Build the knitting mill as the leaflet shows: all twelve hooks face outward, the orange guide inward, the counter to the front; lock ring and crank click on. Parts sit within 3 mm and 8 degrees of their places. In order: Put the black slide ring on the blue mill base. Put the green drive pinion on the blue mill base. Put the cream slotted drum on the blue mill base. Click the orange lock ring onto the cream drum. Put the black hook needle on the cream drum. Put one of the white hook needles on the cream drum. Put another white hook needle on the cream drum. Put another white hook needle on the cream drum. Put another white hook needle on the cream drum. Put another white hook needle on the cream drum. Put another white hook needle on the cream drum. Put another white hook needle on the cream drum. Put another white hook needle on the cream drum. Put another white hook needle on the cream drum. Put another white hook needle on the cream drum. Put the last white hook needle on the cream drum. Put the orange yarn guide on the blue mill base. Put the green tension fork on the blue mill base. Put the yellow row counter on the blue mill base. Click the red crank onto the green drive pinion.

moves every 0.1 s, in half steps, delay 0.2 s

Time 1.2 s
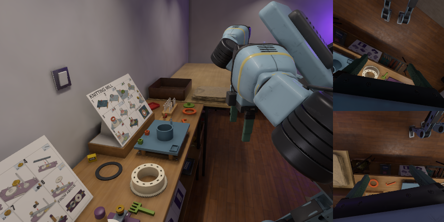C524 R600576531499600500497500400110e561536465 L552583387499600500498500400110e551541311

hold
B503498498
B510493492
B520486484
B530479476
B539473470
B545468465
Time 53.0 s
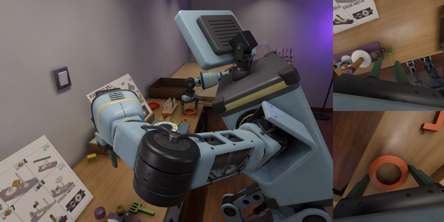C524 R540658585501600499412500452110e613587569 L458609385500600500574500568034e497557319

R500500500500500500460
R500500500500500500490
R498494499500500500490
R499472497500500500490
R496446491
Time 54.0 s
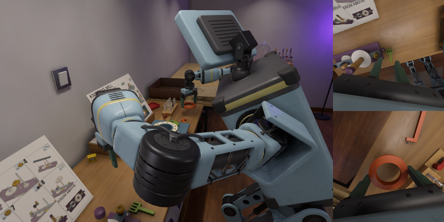C524 R537641578500600500414500449101e614584569 L458609385500600500574500568034e497557319

R461462403498486499500e448516503
R458470401498486499500e440514502
R458478401500486500500
R457484398500486500500
R458486396498486499500
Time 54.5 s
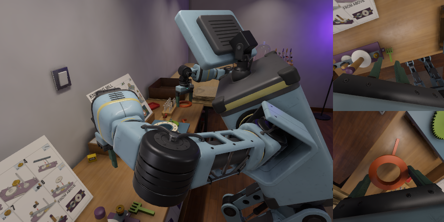C524 R526630554500600500421500439101e602588570 L458609385500600500574500568034e497557319

R458486396498486499500
R457486398500486500500e409506479
R457486398499486502500e412484476
R458486396499486502500e414464475
R458488396498486499500e409466465
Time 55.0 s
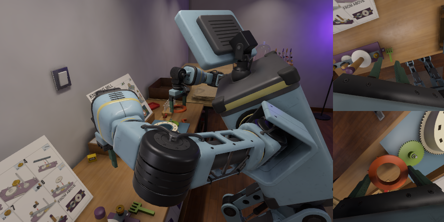C524 R514626526501600501429501429101e578593567 L458609385500600500574500568034e497557319

R457486398498486499500e412468459
R457486398500486500500e413468451
R461488400500486500500e416480443
R461492403499488502500e421492437
R466500415499488502500e438498445
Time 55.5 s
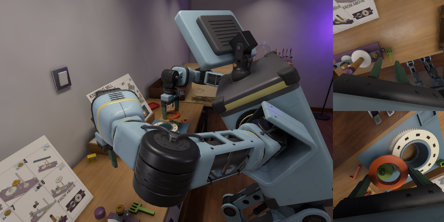C524 R502622498501600501439501421101e554584557 L458609385500600500574500568034e497557319

R475514437
R484522462500494500500
R492516483
hold
hold
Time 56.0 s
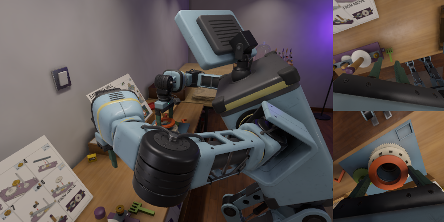C524 R495625481501600501446501416101e538584543 L458609385500600500574500568034e497557319

hold
R500502500
R497506501
R497508501
R497510501
R499510502
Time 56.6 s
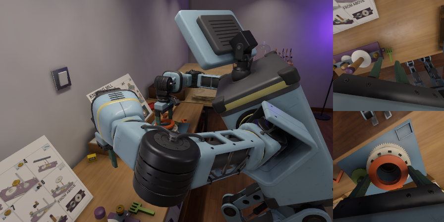C524 R495626481500600501446501416101e538584543 L458609385500600500574500568034e497557319

R499510502
R500510500499500502500
R500510500
R500506500
R500502500
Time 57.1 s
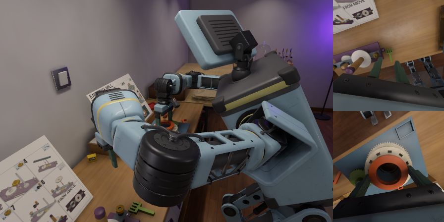C524 R494629481500600501446500416101e538586543 L458609385500600500574500568034e497557319

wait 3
R500502500
R500504500
R500506500
R500508500
R500510500
R500514500
R500516500
R500518500
R500520500
R500522500
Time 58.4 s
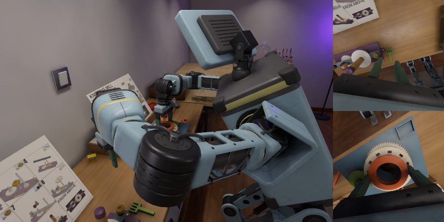C524 R494629481500600501446500416101e538587543 L458609385500600500574500568034e497557319

R500524500
R500526500
R500528500
R499500502
hold
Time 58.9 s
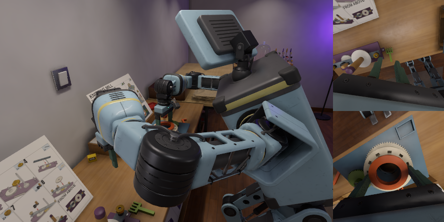C524 R494630481499600501446501416101e538587543 L458609385500600500574500568034e497557319

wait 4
R500498500
R500496500
hold
hold
hold
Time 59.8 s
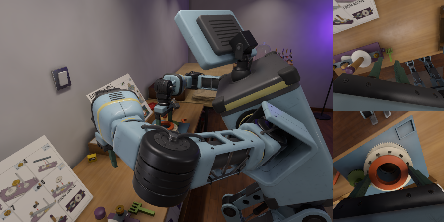C524 R494630481500600501446500416101e538587543 L458609385500600500574500568034e497557319

R500500500
hold
hold
hold
R500500500500500500510
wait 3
R502490501
R501466506500504500500
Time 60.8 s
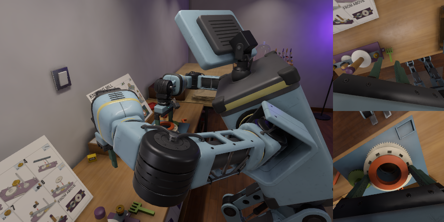C524 R494630481500600501446501416110e538587543 L458609385500600500574500568034e497557319

R502448523500516500500e510464514
R507454554498538499500e531454533
R509472584498558499500e553468552
R511492599498570499500e564488556
R511504603500574500500
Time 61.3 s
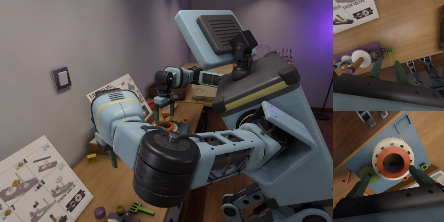C524 R495620489500600500431500428110e541580547 L458609385500600500574499568034e497557319

R511512603500574500500
R511516603498574499500
R510516605498574499500
R510514605501572498500
R511514603501572498500
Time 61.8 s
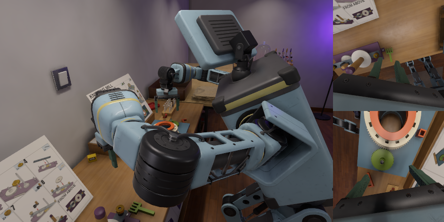C524 R499622517500600500401500490110e559580560 L458609385500600500574500568034e497557319

R511514603500574500500
R512516606500574500500e554498519
R512516606500574500500
R510514605500574500500
R511516603500574500500
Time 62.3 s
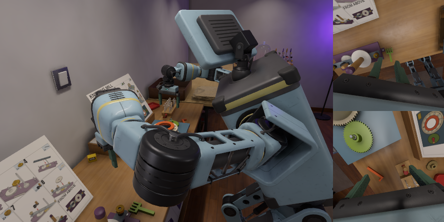C524 R502626546500600500417500556110e574581566 L458609385500600500574500568034e497557319

R511514603500572500500
R511516603500572500500 L500500500
R511516603500574500500
R511514603502572501500
R511512596502568501500
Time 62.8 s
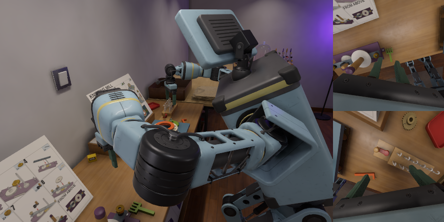C524 R506630574501600499472501596110e582582569 L458609385500600500574500568034e497557319

R509512584500560500500
R505510567500546500500
R504508547502532501500
R502504523
R501500506501504498500
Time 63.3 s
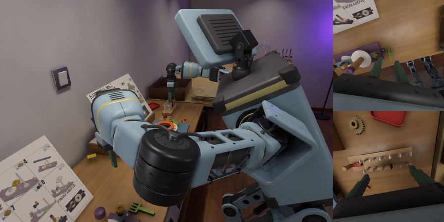C524 R509633596500600499527501596110e580583568 L458609385500600500574500568034e497557319

hold
hold
R498500499500498500460
R500500500500500500460
R500500500500500500460
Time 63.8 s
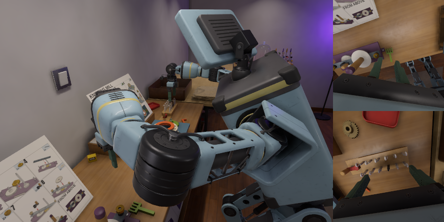C524 R509634598501600500531500595109e579583568 L458609385500600500574500568034e497557319

R500500500500500500460
R500500500500500500460
R500500500500500500460
hold
hold
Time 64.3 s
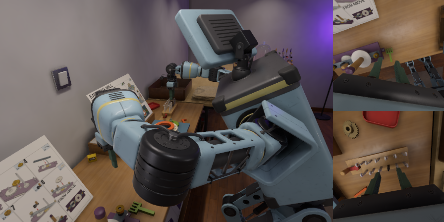C524 R509634598501600500531500595037e579583568 L458609385500600500574500568034e497557319

hold
hold
R501506498
R505520496
R508532495e515504502
R505540496
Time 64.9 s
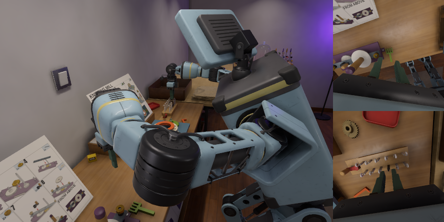C524 R509635597501600500531500595019e579584568 L458609385500600500574500568034e497557319

R501538498502502501500
R500534500
R502526501
hold
R500504500
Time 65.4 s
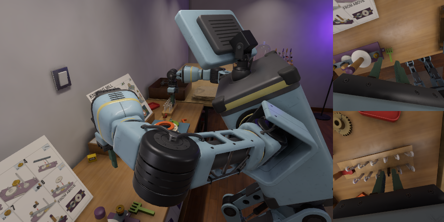C524 R510644597501600501532499595019e581586568 L458609385500600500574500568034e497557319

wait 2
R500500500499500502494
hold
R500500500500500500495
hold
R500500500500500500497
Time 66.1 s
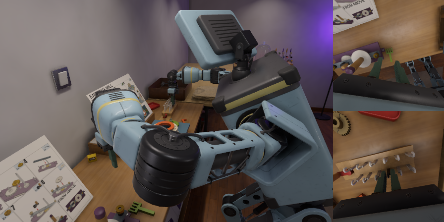C524 R510645597500600500532500595013e582587568 L458609385500600500574500568034e497557319

hold
R500490500
R500464500
R499436497500498500500
R500412493500494500500
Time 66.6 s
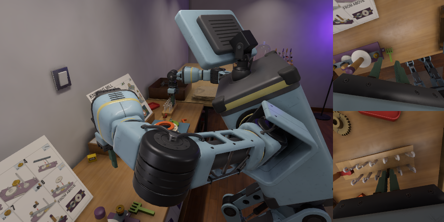C524 R510645597500600500532500595008e582586568 L458609385500600500574500568034e497557319

R500402481501484498500
R500402458501468498500
R499412433500452500500
R499430415500436500500
R498448405501428498500e504482500
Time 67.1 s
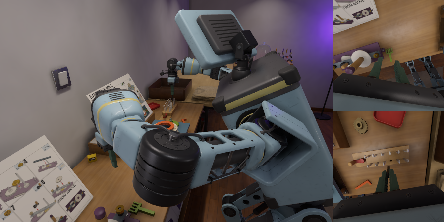C524 R510622592500600501519499598008e582580569 L458609385500600500574500568034e497557319

R497464399501424498500e498486499
R497476399499424497500e494488499
R497484399499424497500e486492496
R498490397499424497500
R498496397498424499500
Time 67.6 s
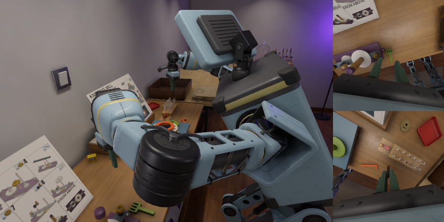C524 R509609567500600501455499589008e583575569 L458609385500600500574500568034e497557319

R500500398498424499500
R497500399500424500500
R497502399500426500500
R497504399498426499500
R499504400499424497500e452496482
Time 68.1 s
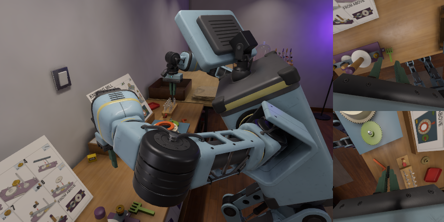C524 R508607540500600501407500538008e576575567 L458609385500600500574500568034e497557319

R499504400501424498500e450488478
R500502398500424500500e449476473 Le500500500
R500502398498426499500e445478468
R499502400500426500500
R497502399500426500500
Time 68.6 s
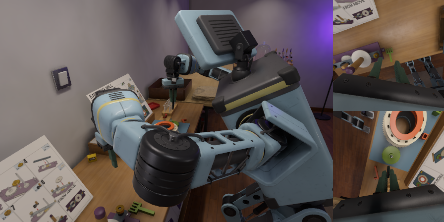C524 R507608513500600501405501468008e563572561 L458609385500600500574500568034e497557319

R499506403498426499500
R499510407498430499500
R499516419500440500500
R499524441500456500500
R499526464500472500500e478510479
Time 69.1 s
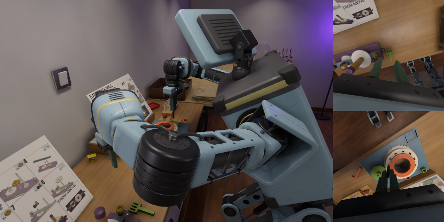C524 R506609486501600501448501415008e545572550 L458609385500600500574500568034e497557319

R500516486e493502493
hold
hold
hold
R500502500
